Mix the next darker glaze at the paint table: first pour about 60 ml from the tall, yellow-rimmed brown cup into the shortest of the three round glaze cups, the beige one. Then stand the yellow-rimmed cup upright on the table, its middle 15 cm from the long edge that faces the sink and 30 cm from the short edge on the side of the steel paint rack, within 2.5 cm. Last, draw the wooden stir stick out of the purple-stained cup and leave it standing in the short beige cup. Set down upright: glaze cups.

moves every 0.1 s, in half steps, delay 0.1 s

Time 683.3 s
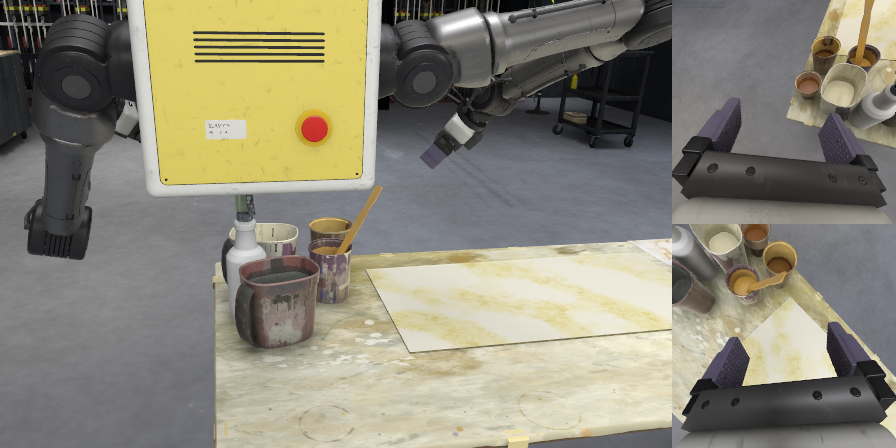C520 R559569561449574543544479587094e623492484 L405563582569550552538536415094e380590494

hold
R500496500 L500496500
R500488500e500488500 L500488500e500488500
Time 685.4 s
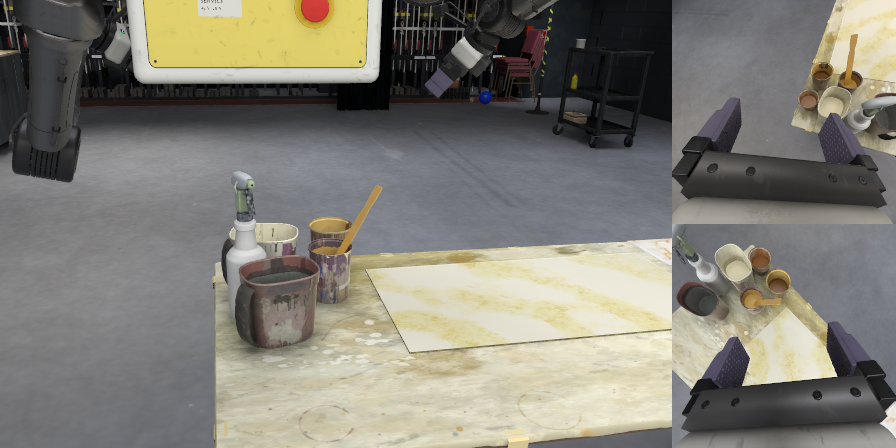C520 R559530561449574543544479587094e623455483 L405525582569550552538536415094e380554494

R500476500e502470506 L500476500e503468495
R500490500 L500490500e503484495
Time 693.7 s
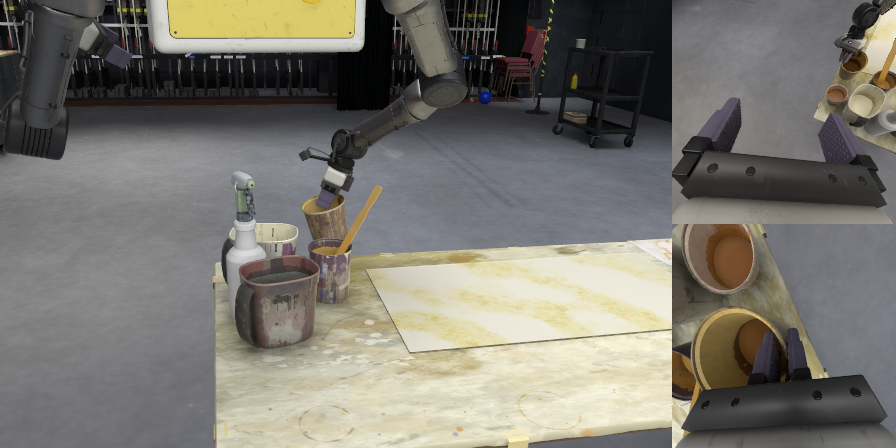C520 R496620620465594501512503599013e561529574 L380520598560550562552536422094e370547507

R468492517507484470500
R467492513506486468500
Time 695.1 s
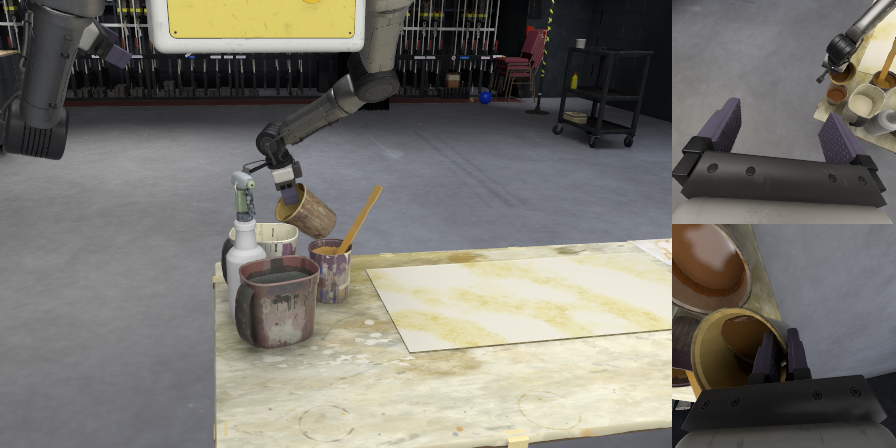C520 R476619623524596515488487598012e525529584 L380520598560550562552536422094e370547507

hold
hold
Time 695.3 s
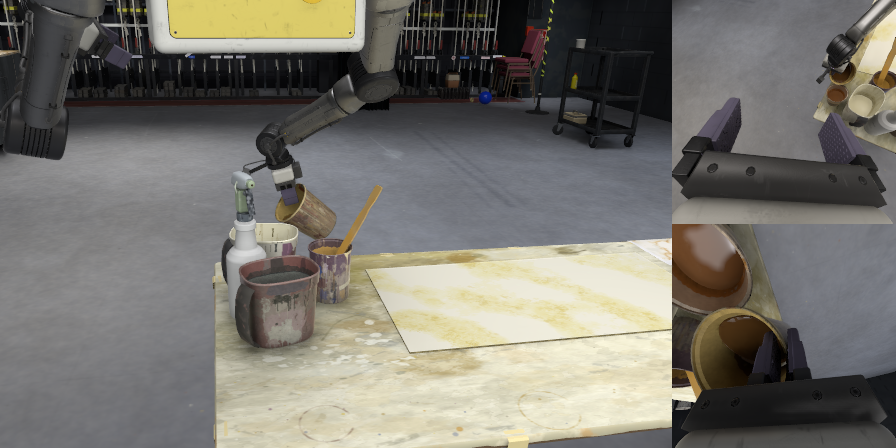C520 R476619623524596515488487598012e525529584 L380520598560550562552536422094e370547507

R501496502499500496500
hold
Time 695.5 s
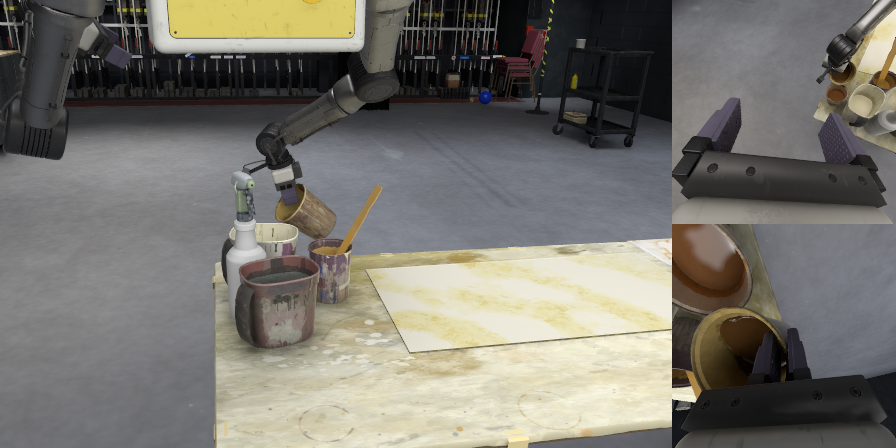C520 R476619623524596515488487598012e525529584 L380520598560550562552536422094e370547507

hold
R500498500
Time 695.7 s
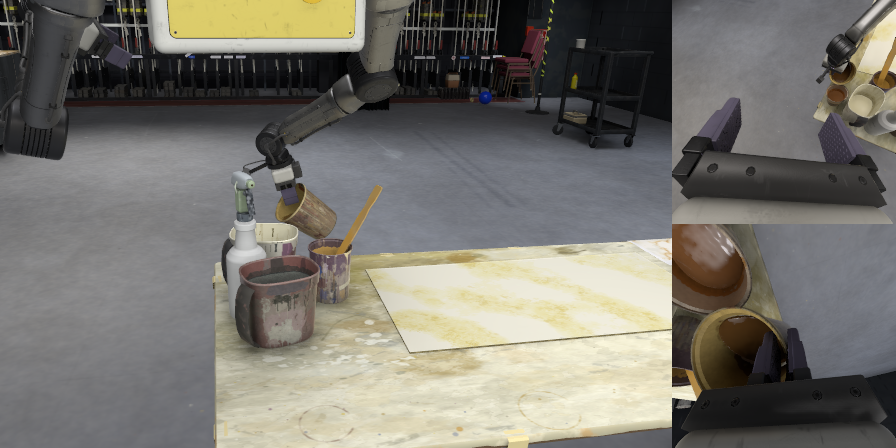C520 R476619623525596515488488599012e525529584 L380520598560550562552536422094e370547507

hold
hold
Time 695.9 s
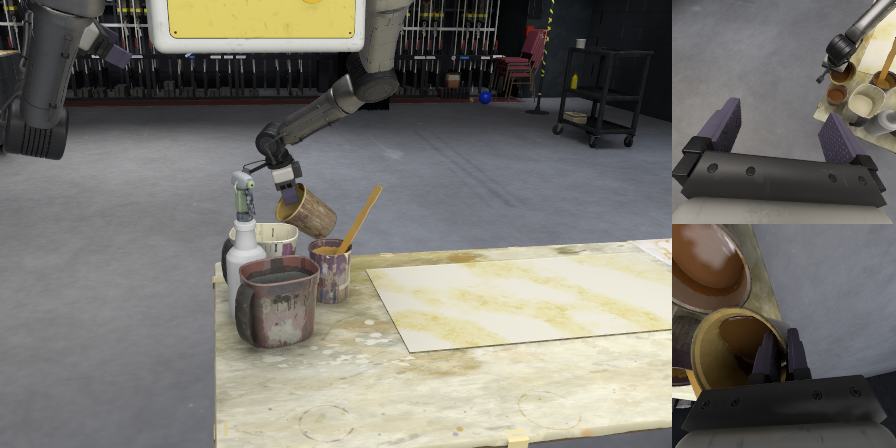C520 R476619623525596515488488599012e525529584 L380520598560550562552536422094e370547507

hold
hold
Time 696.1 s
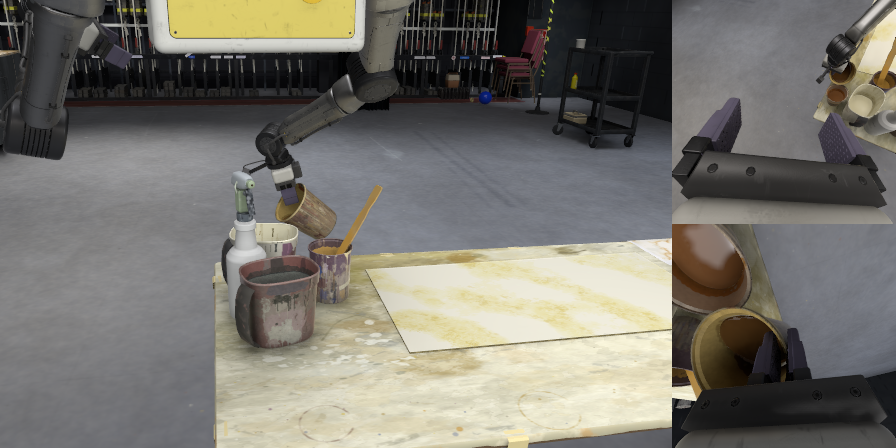C520 R476619623525596515488488599012e525529584 L380520598560550562552536422094e370547507

hold
hold
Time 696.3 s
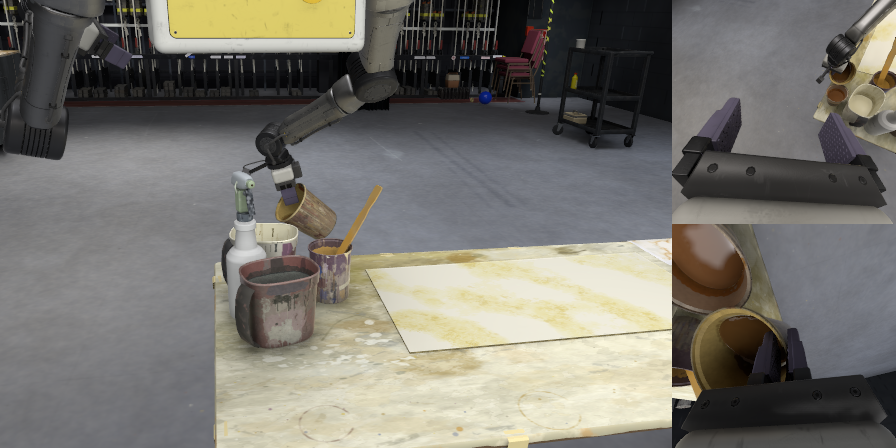C520 R476619623525596515488488599012e525529584 L380520598560550562552536422094e370547507

hold
hold
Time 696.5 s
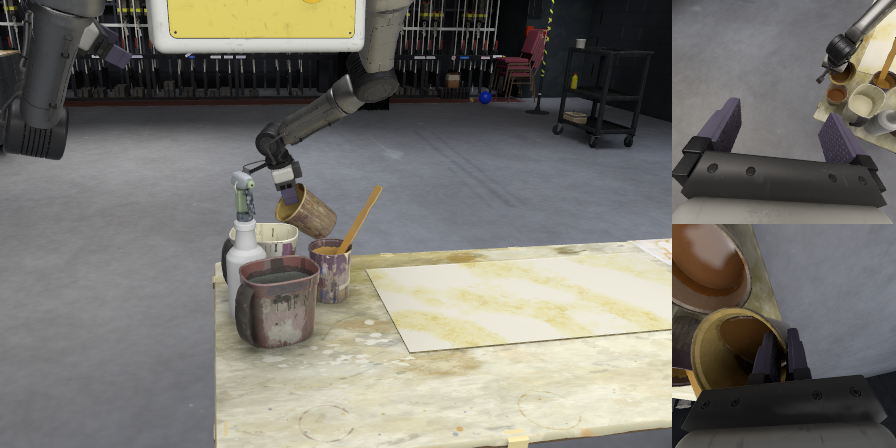C520 R476619623525596515488488599012e525529584 L380520598560550562552536422094e370547507

R497496499503500495500
R497494499503500490500
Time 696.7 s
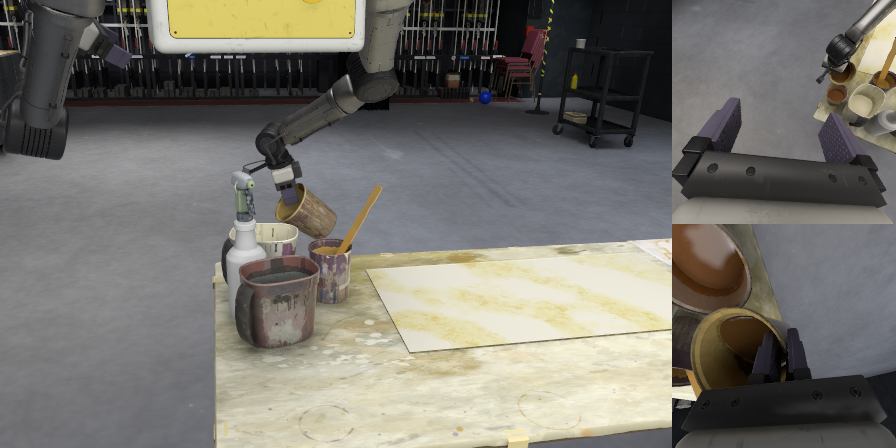C520 R476619623525596515488488599012e525529584 L380520598560550562552536422094e370547507

R495494497504500488500
R497494497504500488500
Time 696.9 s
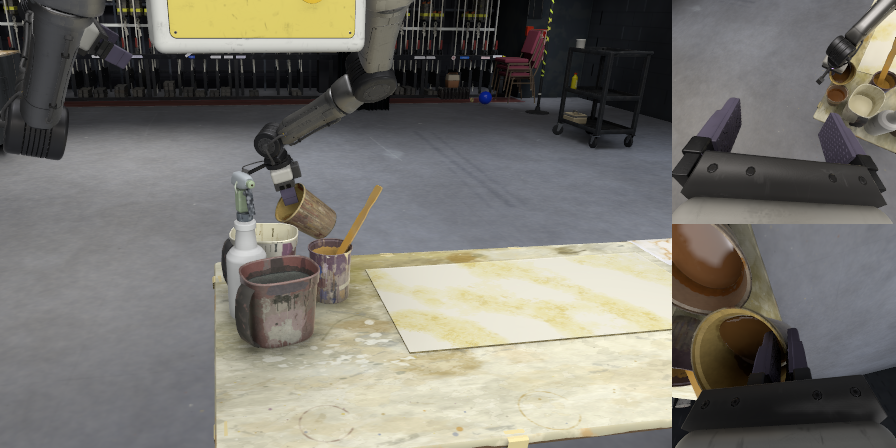C520 R476618623527595517488486598012e523529584 L380520598560550562552536422094e370547507

R497496497504500488500
R497496497504500488500
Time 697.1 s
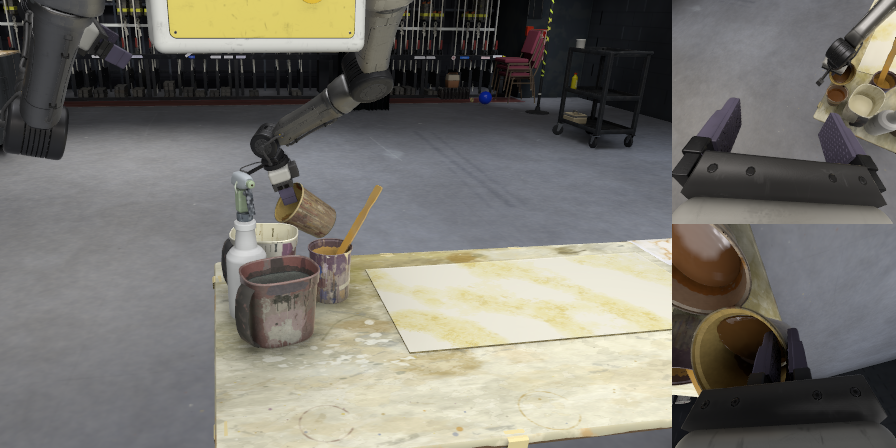C520 R475618622531593518487485598012e522529584 L380520598560550562552536422094e370547507

R496494499504500488500
R498492501502500489500
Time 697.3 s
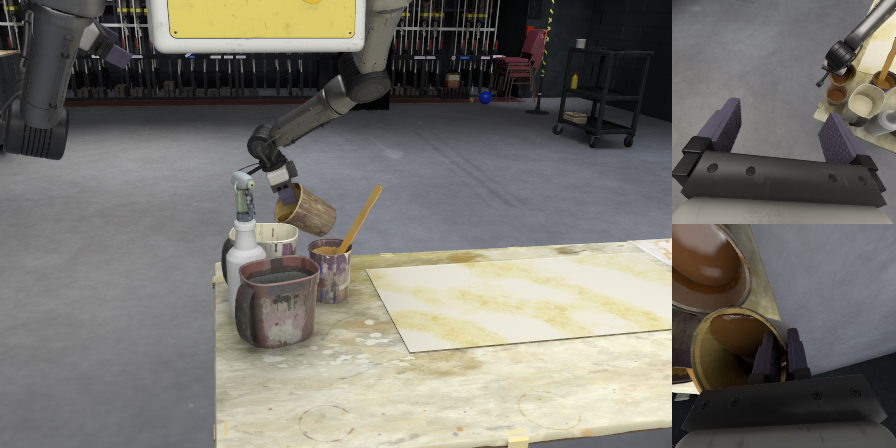C520 R475618622535592520486484598012e520529583 L380520598560550562552536422094e370547507

R497494499501500491500
hold
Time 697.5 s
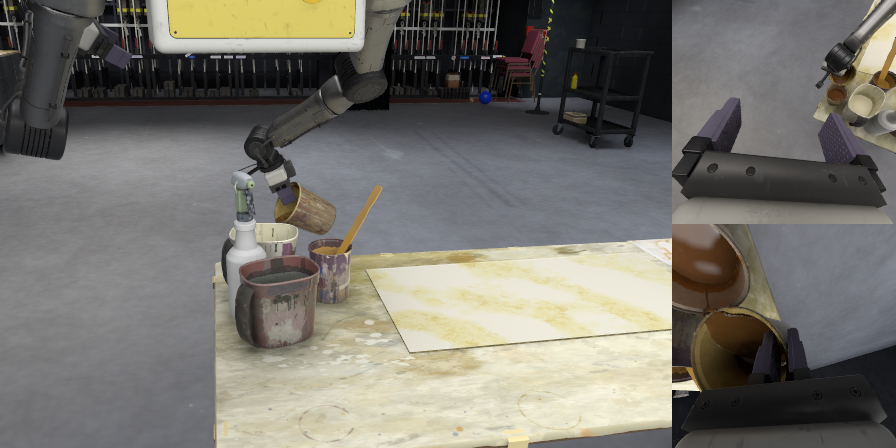C520 R475617622538590521486483598012e518529583 L380520598560550562552536422094e370547507

R500496500501500497500
hold
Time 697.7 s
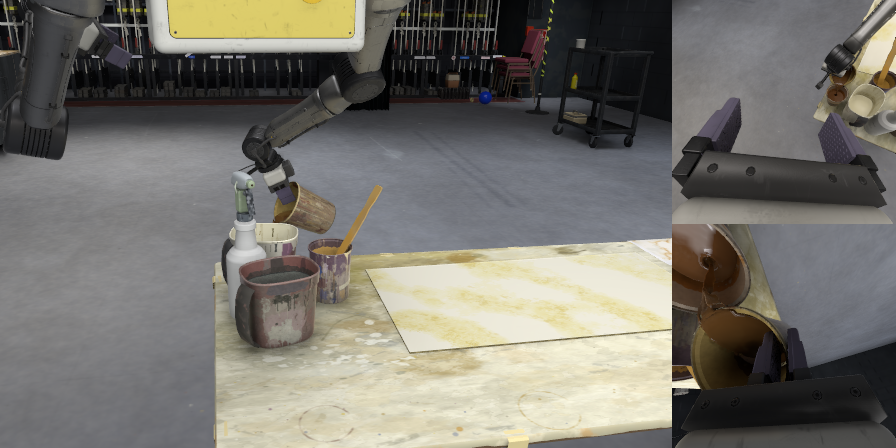C520 R474617622539589522486483597012e517529583 L380520598560550562552536422094e370547507

R500496500501500496500
hold
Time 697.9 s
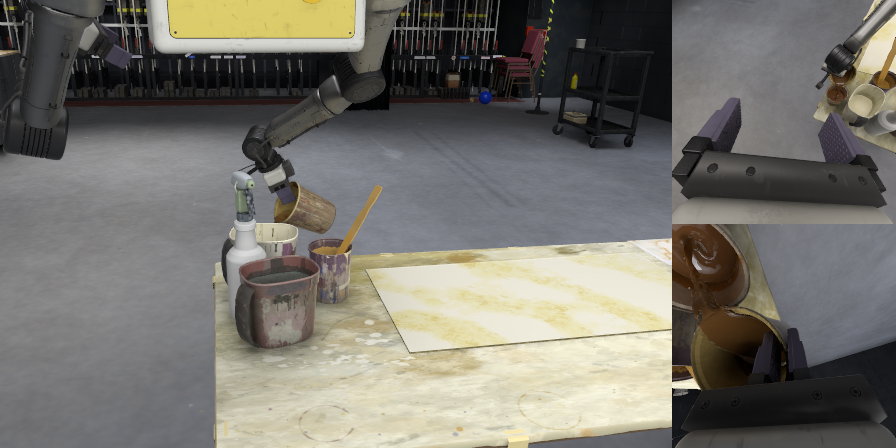C520 R474617622539589522485482597012e517529583 L380520598560550562552536422094e370547507

hold
R500496500501500496500
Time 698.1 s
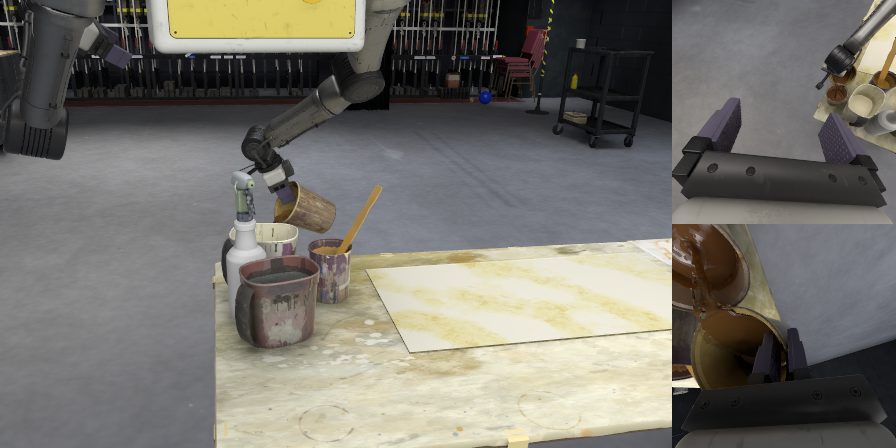C520 R474617622540589523485482597012e517529583 L380520598560550562552536422094e370547507

hold
hold
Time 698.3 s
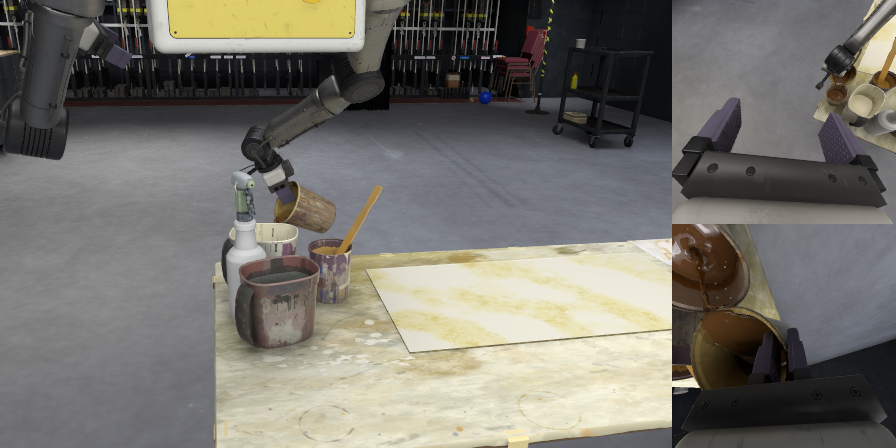C520 R474617622541588523485482597012e516529583 L380520598560550562552536422094e370547507

R500496500501500497500
hold
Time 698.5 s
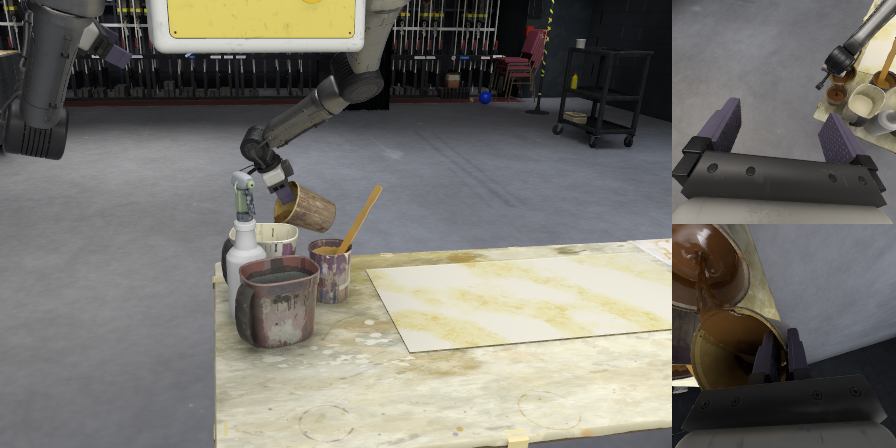C520 R474617622542588523485482597012e516529583 L380520598560550562552536422094e370547507

R498496501501500496500
hold
